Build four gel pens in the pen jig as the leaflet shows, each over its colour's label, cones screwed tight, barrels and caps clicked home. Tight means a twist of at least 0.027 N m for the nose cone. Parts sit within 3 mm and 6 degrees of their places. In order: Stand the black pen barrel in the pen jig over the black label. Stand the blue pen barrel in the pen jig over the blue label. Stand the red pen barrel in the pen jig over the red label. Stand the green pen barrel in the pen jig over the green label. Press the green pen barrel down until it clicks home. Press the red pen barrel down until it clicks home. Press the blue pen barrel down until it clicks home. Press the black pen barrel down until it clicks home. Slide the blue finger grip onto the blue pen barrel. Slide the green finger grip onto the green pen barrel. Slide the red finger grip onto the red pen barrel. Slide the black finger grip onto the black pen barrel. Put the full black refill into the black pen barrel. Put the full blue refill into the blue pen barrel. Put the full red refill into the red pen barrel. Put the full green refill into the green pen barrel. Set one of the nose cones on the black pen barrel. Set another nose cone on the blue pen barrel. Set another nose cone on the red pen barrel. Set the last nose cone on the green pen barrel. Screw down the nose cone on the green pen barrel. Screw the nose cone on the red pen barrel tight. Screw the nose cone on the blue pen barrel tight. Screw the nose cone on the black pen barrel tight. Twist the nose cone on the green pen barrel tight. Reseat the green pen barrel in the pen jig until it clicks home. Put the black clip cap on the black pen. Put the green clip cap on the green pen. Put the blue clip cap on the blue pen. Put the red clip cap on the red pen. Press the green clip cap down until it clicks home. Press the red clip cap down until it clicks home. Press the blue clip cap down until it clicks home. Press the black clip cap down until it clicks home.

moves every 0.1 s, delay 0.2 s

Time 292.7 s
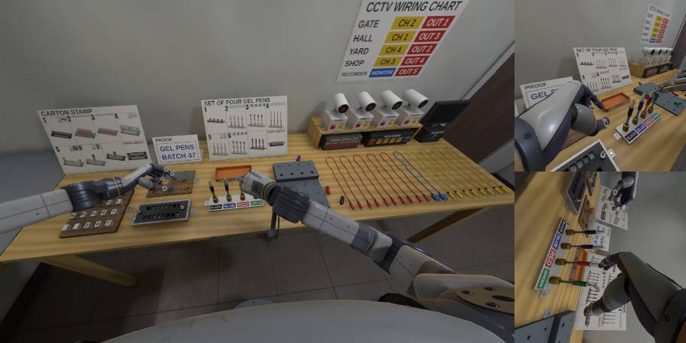C549 R499627342509571569404487526079t515499625i523590626m507595625r490540566l479539560e592622281 L424625342572568511486530406010t515471624i515436625m507456574r490460566l479461560e361558250 E493549

R504497508484496511500t500512500i500488500m500488500
R504497509485497511500t500510500i500489500m500488500
R504497509484497511500t500510500i500487500m500488500
R504497509484497510500t500510500i500494500m500488500
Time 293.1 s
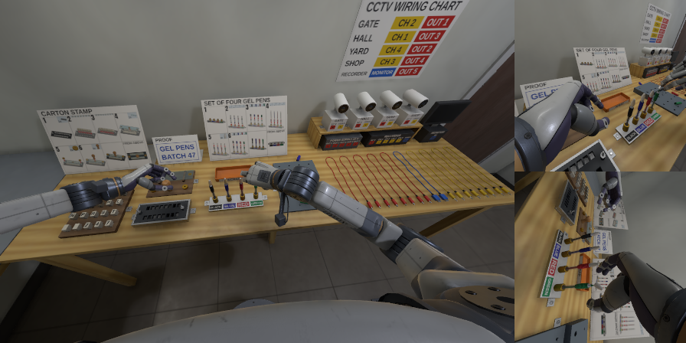C549 R500626344497584555405480525055t515510625i523578626m507582625r490540566l479539560e596618283 L424625342572568511486530406010t515471624i515436625m507456574r490460566l479461560e361558250 E493549

R505497509484497510500t500510500i500494500m500495500
R505498508485497511500t500509500m500495500
R504498508485496511500t500505500
R504499508485496511500t500502499i500498499
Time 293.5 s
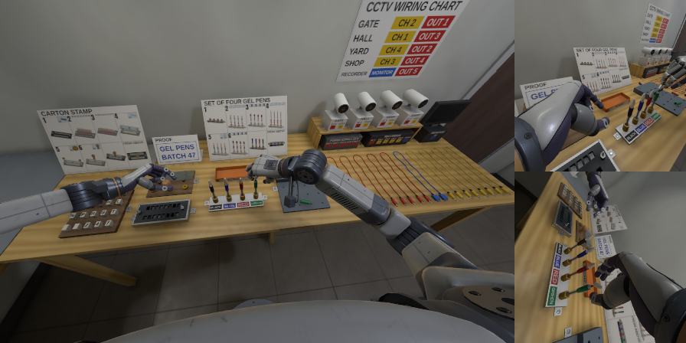C549 R501625347482592535408472526030t515523625i523568626m507568625r490540566l479539560e600613286 L424625342572568511486530406010t515471624i515436625m507456574r490460566l479461560e361558250 E493549

R504498509484496511500t500501500i500499500
R504499509484497511500t500501500m500499500
R504498509485497511500i500501500
R504499509485497511500
